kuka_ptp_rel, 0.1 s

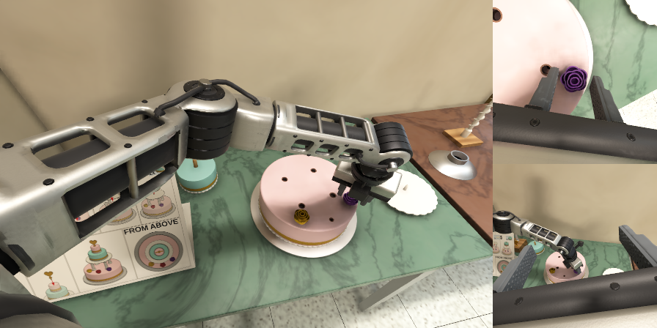R joints 5 57 75 135 -59 87 -7, 259 -308 556, 76 63 -16, 65 -73 22, 110. L joints 80 -9 -101 61 -109 68 62, 502 -114 128, 27 -7 -96, -24 -97 0, 43. Torso joints 459. Base. Head 18 46. Camera 116 25 573, 66 21 -72, 31 -95 0

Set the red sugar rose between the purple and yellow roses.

L: PTP_REL {A1 1.46, A2 1.44, A3 0.78, A4 2.39, A5 0.53, A6 1.44, A7 1.38}
